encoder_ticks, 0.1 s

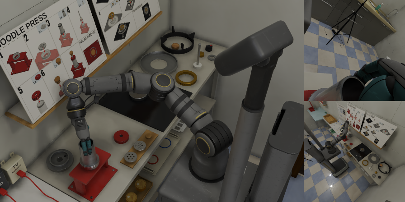R joints -159 -70 -90 67 -34 94 -84, 448 215 209, 0 0 -100, -71 71 0, 53, tips 13 3 105, 18 69 106, 4 67 106. Torso joints 535. Base. Camera -151 801 1186, 36 -63 -69, -87 -49 0
241,1251,1022,2816,1659,3122,1096,53,13,3,105,18,69,106,4,67,106,535,0,0,2048

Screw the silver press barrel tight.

326,1278,1027,2926,1670,2988,1236,52,13,3,105,18,67,105,4,68,105,535,0,0,2048
